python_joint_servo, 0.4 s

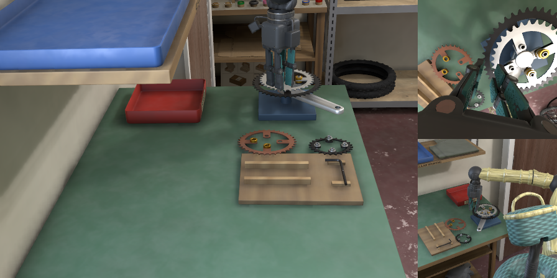R joints 131 56 59 102 -67 -88 -81, 714 -350 123, 1 3 -100, -86 -51 -2, 23. Torso joints 453. Camera 1052 818 667, -11 -86 -51, -99 16 -6
arm.servo_j([2.280, 0.983, 1.032, 1.780, -1.173, -1.544, -1.412])
arm.gripper.move(0.023)
torso.move(0.453)

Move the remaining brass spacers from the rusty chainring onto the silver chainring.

arm.servo_j([2.170, 0.838, 1.048, 1.701, -1.151, -1.409, -1.370])
torso.move(0.452)
